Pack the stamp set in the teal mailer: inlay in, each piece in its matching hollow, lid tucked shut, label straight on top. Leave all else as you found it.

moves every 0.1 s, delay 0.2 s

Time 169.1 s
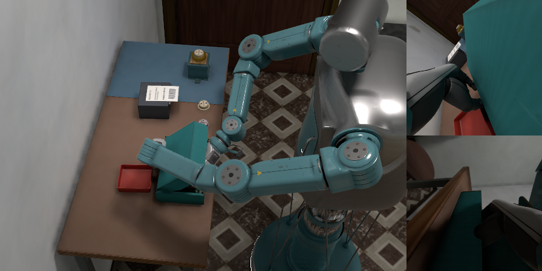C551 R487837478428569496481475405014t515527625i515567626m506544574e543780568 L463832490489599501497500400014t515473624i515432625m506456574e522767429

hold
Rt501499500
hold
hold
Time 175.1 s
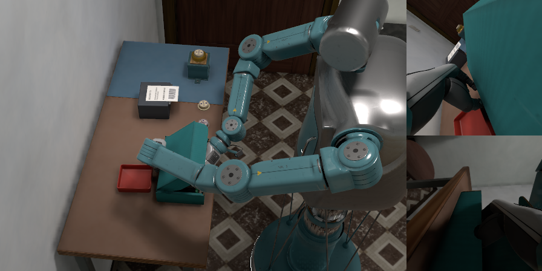C551 R487837478428569496481475405014t515526624i515567626m506544574e543780568 L463832490489599501497500400014t515473624i515432625m506456574e522767429

hold
hold
hold
hold
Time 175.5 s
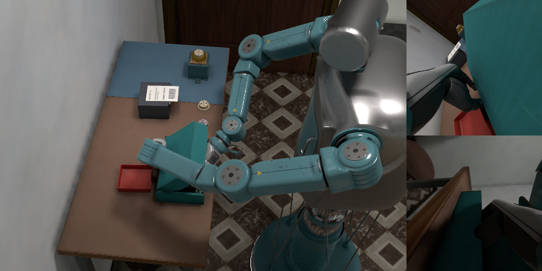C551 R487837478428569496481475405014t515526624i515567626m506544574e543780568 L463832490489599501497500400014t515473624i515432625m506456574e522767429

hold
hold
hold
hold
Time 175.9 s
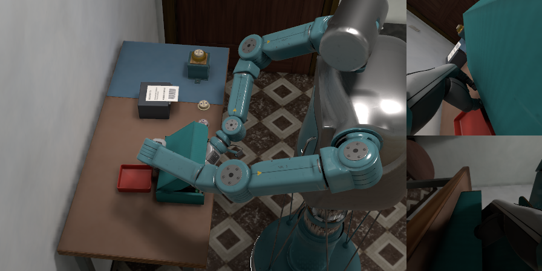C551 R487837478428569496481475405014t515526624i515567626m506544574e543780568 L463832490489599501497500400014t515473624i515432625m506456574e522767429

hold
hold
hold
hold
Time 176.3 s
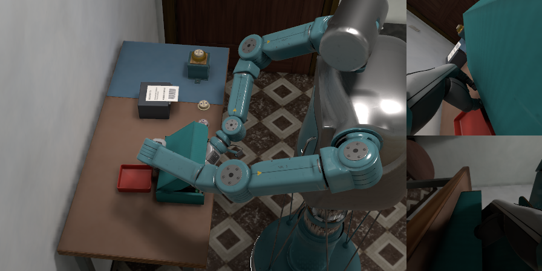C551 R487837478428569496481475405014t515526624i515567626m506544574e543780568 L463832490489599501497500400014t515473624i515432625m506456574e522767429

hold
hold
hold
hold
